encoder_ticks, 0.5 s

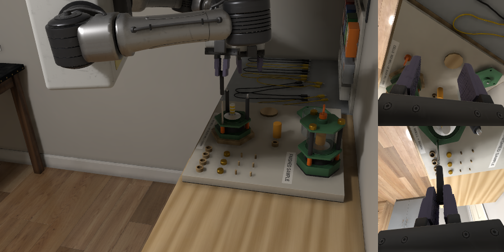R joints 94 2 -100 105 99 -96 25, 364 53 261, -7 -29 -95, 97 -22 0, 11. L joints 64 58 -76 112 74 -87 -31, 467 300 174, 0 0 -100, 99 12 0, 61. Torso joints 534. Base. Camera 339 -1117 728, -6 87 -48, 100 4 -6
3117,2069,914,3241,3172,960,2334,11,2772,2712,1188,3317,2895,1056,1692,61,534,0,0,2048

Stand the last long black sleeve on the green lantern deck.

3091,2066,892,3235,3144,977,2337,7,2773,2712,1188,3317,2895,1056,1692,61,534,0,0,2048
